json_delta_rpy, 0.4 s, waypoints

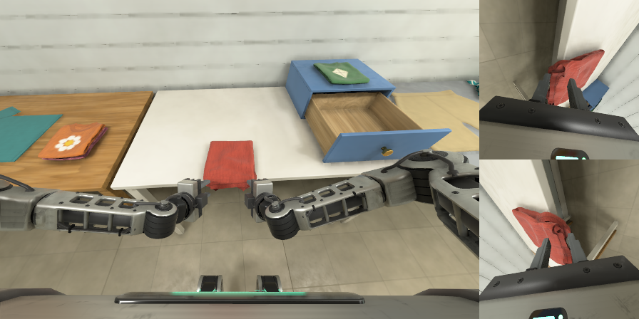R 375 -37 821, 71 25 -66, -68 0 -73, 34. L 376 114 821, 71 -26 -66, 68 0 73, 35. Base. Head 0 52. Camera 116 0 1309, 62 0 -78, 0 -100 0

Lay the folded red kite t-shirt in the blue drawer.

{"right": {"position": {"x": -14.5, "y": -5.0, "z": -1.2}, "rotation": {"roll": 0.0, "pitch": -3.1, "yaw": 0.0}, "grip": 0.40}, "left": {"position": {"x": -14.7, "y": 4.1, "z": -0.6}, "rotation": {"roll": 0.3, "pitch": -3.1, "yaw": 0.0}, "grip": 0.40}}
